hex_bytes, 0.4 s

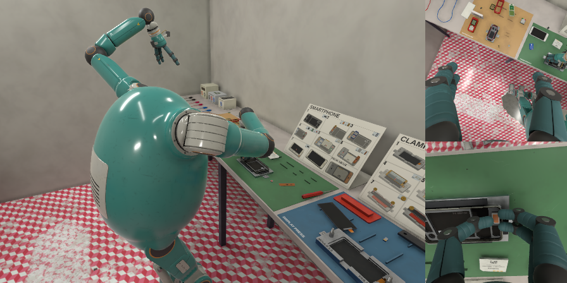R 154 604 1105, -1 100 -1, -39 0 92, 6, tips 0 -13 130, 12 11 131, -12 11 131. L -237 148 1347, 31 91 29, 70 -1 -71, 126, tips 0 75 145, 12 -74 147, -12 -74 147. Base. Camera 626, -1 42 91, 100 2 0

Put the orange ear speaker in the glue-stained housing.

800800800800800800E718007DE803800826800800826800800800800800800800000800800800800800800800800800800800800
